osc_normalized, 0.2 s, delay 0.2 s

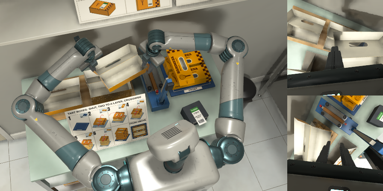R 597 -61 387, 15 7 -99, -89 -43 -16, 34. L 680 202 354, 25 -5 -97, 45 -88 17, 0. Base. Camera -165 203 1578, 45 -15 -88, -26 -97 3

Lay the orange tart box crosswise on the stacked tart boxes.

[-0.005, -0.005, 0.001, 0.000, 0.000, 0.000, 0.47, -0.016, -0.081, 0.021, 0.006, 0.003, 0.010, 1.00, 0.000, 0.000, 0.000]
